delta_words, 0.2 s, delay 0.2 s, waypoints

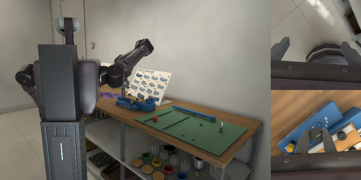R -90 377 1396, 0 100 -1, -21 1 98, 26. L -545 589 1419, 0 100 0, 100 0 6, 110. Base. Camera 1237, 0 23 97, 100 -2 0

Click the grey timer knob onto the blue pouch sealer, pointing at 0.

R left 6 down 22 away 8 ccw 1 close 26 L up 1 tipaway 0 B500500500
